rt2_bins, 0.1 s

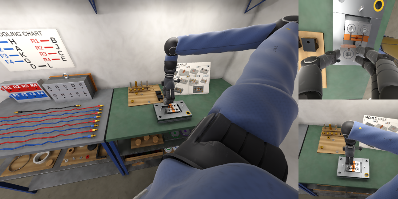R 437 -557 125, -8 5 -100, -85 52 9, 37, tips 0 -30 176, 15 29 178, -15 29 178. Base. Head -44 40. Camera 115 -68 609, 55 -52 -65, -69 -72 0

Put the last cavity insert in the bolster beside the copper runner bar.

0 126 128 122 129 127 126 217 128 128 128 128 128 128 128 128 128 128 128 128 128 128
